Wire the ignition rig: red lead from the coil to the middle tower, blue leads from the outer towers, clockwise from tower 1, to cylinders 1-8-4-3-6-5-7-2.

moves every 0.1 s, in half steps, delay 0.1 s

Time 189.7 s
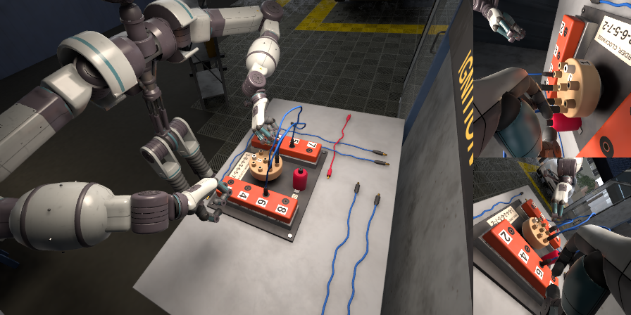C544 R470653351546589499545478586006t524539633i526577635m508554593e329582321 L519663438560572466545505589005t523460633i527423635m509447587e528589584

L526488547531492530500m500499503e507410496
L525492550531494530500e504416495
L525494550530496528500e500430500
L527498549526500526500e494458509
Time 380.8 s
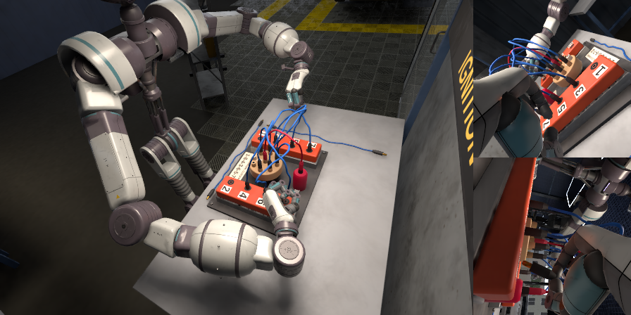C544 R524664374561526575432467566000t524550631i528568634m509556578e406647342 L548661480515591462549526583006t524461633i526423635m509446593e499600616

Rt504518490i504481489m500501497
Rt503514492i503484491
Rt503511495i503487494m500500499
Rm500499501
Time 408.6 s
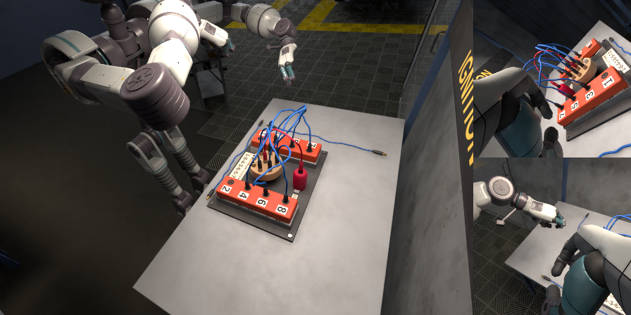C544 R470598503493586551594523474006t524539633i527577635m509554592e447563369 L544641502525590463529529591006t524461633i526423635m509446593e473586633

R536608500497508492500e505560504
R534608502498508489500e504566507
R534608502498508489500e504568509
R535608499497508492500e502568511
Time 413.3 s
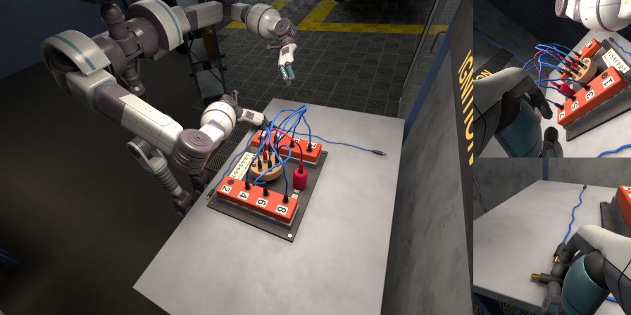C544 R506702510522588542588500452000t525543631i527572634m509553589e447628392 L544641502525590463529529591006t524461633i526423635m509446593e473586633

Rm500500496
Rm500500496
Rm500500496
hold
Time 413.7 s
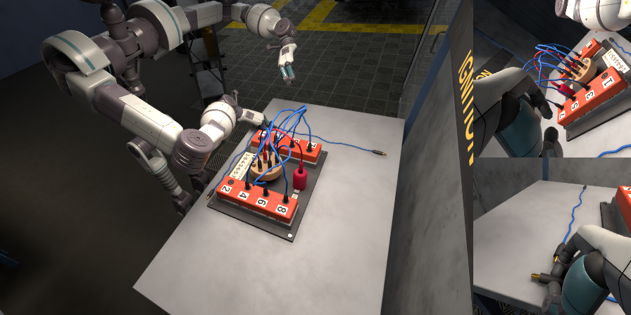C544 R506702510522588542588500452000t525544632i527572634m509554584e447628392 L544641502525590463529529591006t524461633i526423635m509446593e473586633

R499494498m500500497
R499480498
R498456494498500501500t503526485i505475484m500501498e510472489
R493432485497500502500t503522487i505478487m500501497e515454483
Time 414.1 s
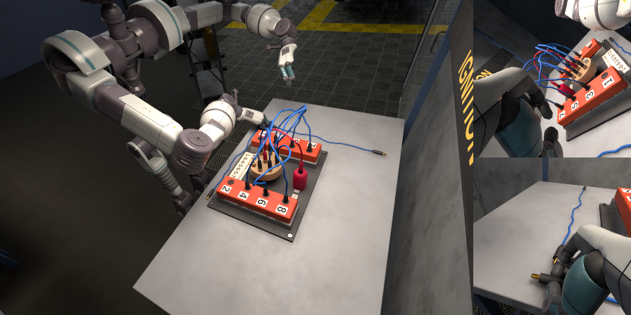C544 R506699510522588542588500452000t525544632i527572634m509554580e447627392 L544641502525590463529529591006t524461633i526423635m509446593e473586633

R488412474492502503500t503519490i504482490m500501497e516440477
R483402466489502505500t502517491i503484491m500501498e517434475
R482396462488504508500t503520489i504481489m500502499e516428473
R480396458488504508500t504523487i505479487m500501500e513428472
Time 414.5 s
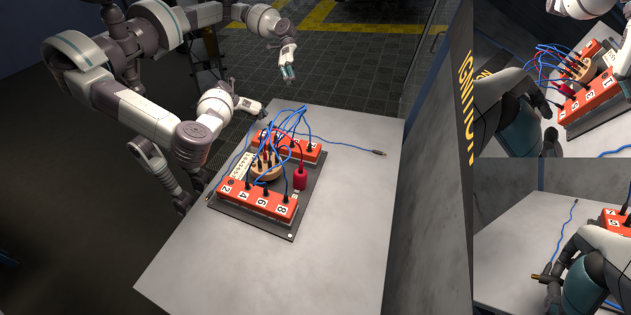C544 R503678503521591536587500451000t524544632i527572635m509555577e451612385 L544641502525590463529529591006t524461633i526423635m509446593e473586633

R479398456488504508500t504525485i505476485e509426473
R477400453488504508500t505528483i506474482m500500501e505428471
R475404450488504508500e499428469
R474408445488504508500e495430467
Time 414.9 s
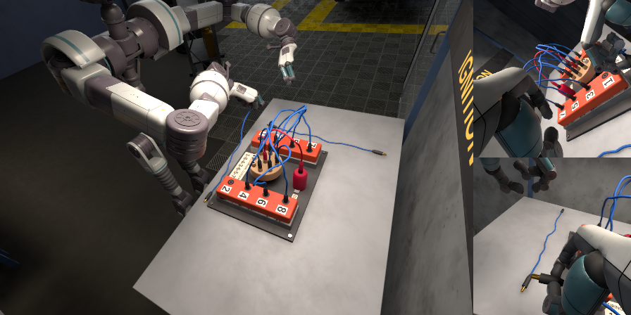C544 R499660494518594529586500448000t524544632i527572634m509556578e451601381 L544641502525590463529529591006t524461633i526423635m509446593e473586633

R474410441488504508500e490430463
R471412438489504509500e485432462
R469416434489504509500e477434458
R468418432488504508500e472436456
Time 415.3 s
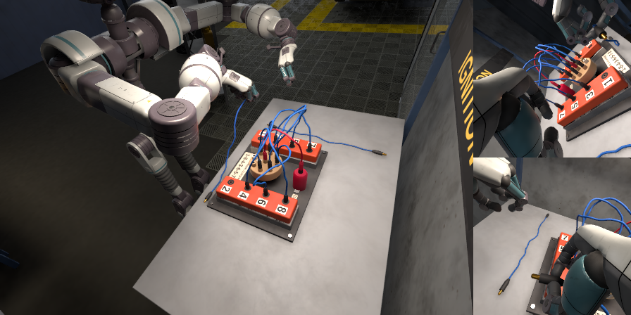C544 R493641482514597522584500446000t524544632i527572634m509556578e449587373 L544641502525590463529529591006t524461633i526423635m509446593e473586633

R466422429488504508500e465438454
R465426425490504507500e457410449
R462430420491504508500e448394446
R461432418491506508500e440408444
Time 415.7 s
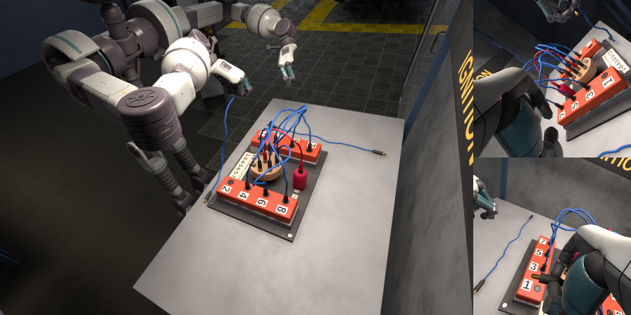C544 R485625467511598515583499444000t524544632i527572634m509556578e442573363 L544641502525590463529529591006t524461633i526423635m509446593e473586633

R461434414491506508500e426408445
R459436412490504507500e415404446
R458436410490504507500e407422446
R458438413491504508500e406450447
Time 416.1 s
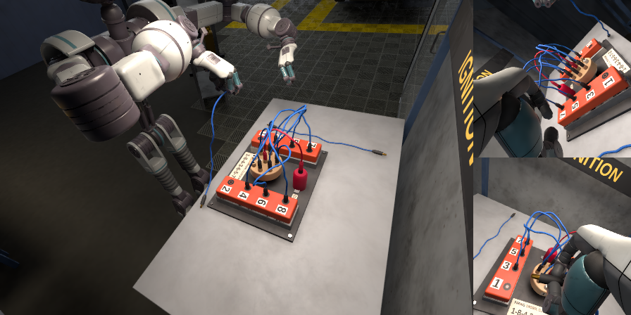C544 R477612449507599509581499441000t524544632i527572634m509556578e427553351 L544641502525589463529529591006t524461633i526423635m509446593e473586633

R459438412493504507500e402462449
R464434411493504507500
R466436410493504507500
R468432411493502507500
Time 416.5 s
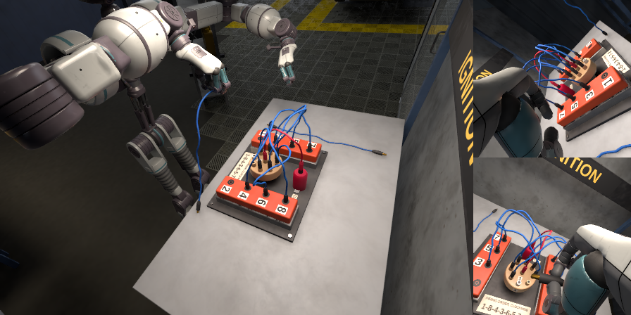C544 R468599430503600504579500439000t524544632i527572634m509556578e406544339 L544641502525590463529529591006t524461633i526423635m509446593e473586633

R469434413494500506500
R471436411493500504500e392488470
R473442410495500503500e393494474
R472446409495500503500e394506476
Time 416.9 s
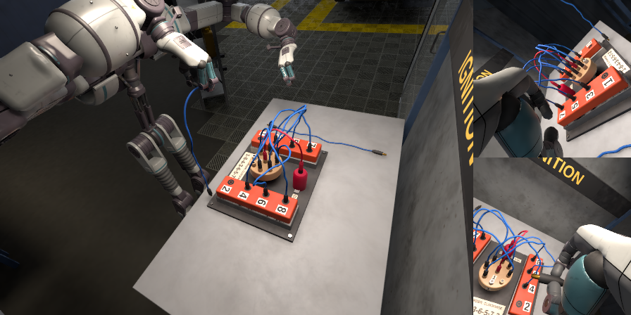C544 R462585412500600500579500439000t524544632i527572634m509556578e384542331 L544641502525589463529529591006t524461633i526423635m509446593e473586633

R471458407495498503500e398520478
R468464404497498502500e394522483
R466476403497498502500e393530486
R462482401497498502500e395534492
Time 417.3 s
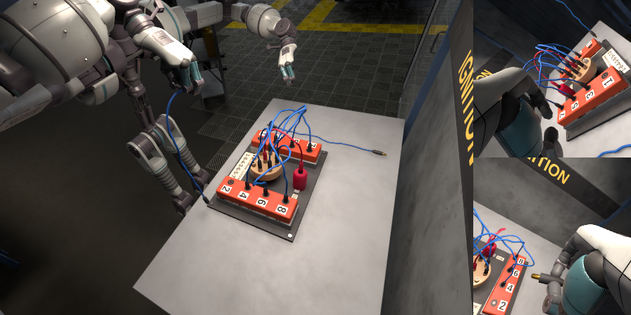C544 R455577392498600498580500440000t524544632i527572634m509556578e361545327 L544641502525590463529529591006t524461633i526423635m509446593e473586633

R459490400497498502500
R457506401497498502500
R460518409
R463530417498498501500
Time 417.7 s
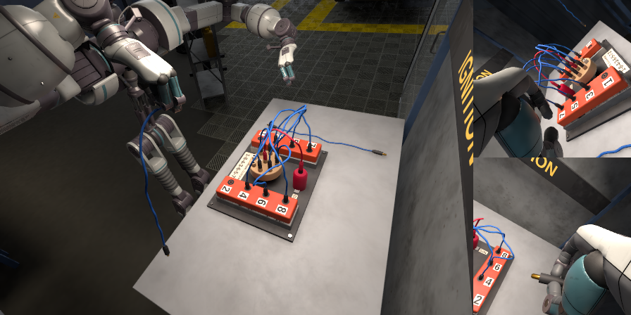C544 R446576371497600496581500441000t524544632i527572634m509556578e339553326 L544641502525590463529529591006t524461633i526423635m509446593e473586633

R468546432
R475560447497500502500
R488568467495498503500
R500568486495494503500t505526484i505476485
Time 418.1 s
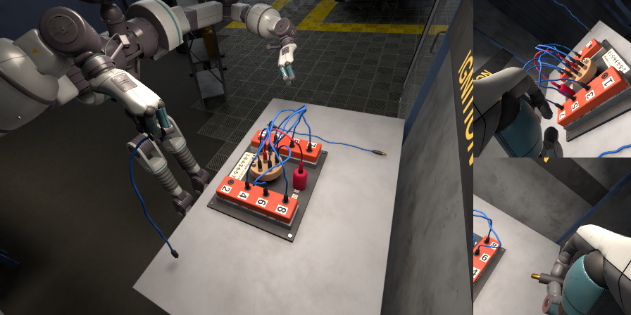C544 R440586358496600495581501442000t524544632i527572634m509556578e322562328 L544641502525590463529529591006t524461633i526423635m509446593e473586633

R516562506492490505500i505475484
R532550524485486507500t505528482i506474483e546492489
R548532541480482510500t505525485i505477485
R557514551477478512500t504523487i504479488
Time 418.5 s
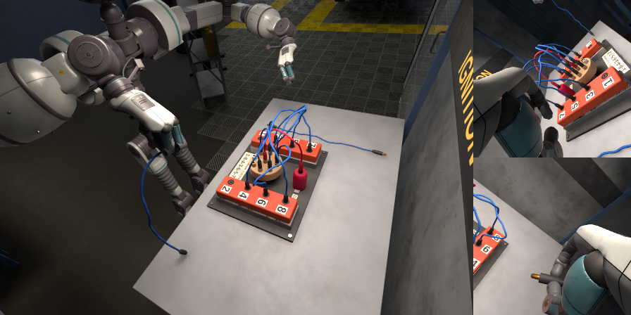C544 R444598359492599487586500449000t525544632i527572635m509556578e324565327 L544641502525590463529529591006t524461633i526423635m509446593e473586633

R561510558475474514500t504525485i505477486
R564510561473472513500t504522487i504480488m500500499e628472491
R561516565472472511500t503518490i503483491m500501498e630470499
R559522569473472510500t503515492i503487493e630478506
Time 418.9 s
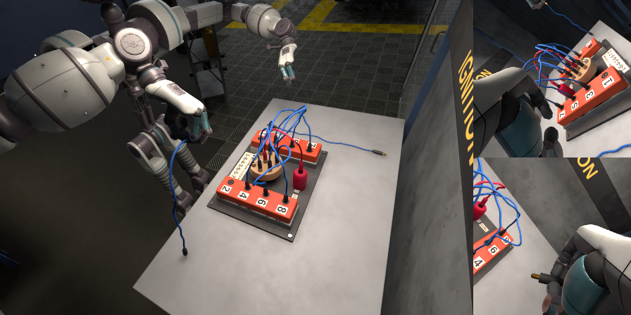C544 R457601371487594467594501465000t525544632i528572635m509556578e347559324 L544641502525590463529529591006t524461633i526423635m509446593e473586633

R560530573472472509500t502513494i500488494e632484512
R560540578471472507500t503513493m500499501e637488521
R559548581473472506500e639494531
R559554583472472504500e638502537
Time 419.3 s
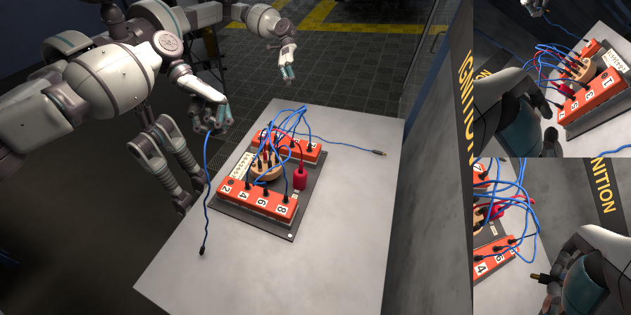C544 R469607385490584446599502484000t525543633i528572635m509556577e376555327 L544641502525590464529529591006t524461633i526423635m509446593e473586633

R555556581472472501500e630508542
R550558577474470500500t503516491i502486492m500500501e615512545
R542556565476468499500t504519489i503483490
R535556551476468496500t504522487i503481488
